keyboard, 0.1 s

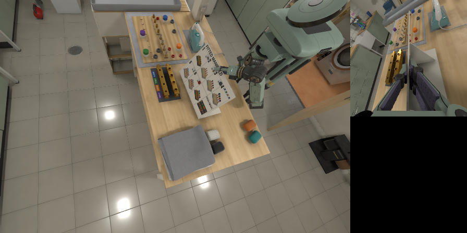R 400 684 617, -57 62 55, 82 49 30, 2. Base. Camera 939, 17 91 37, 98 -19 0

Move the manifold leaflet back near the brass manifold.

> a9 f3 w2 e1 x2
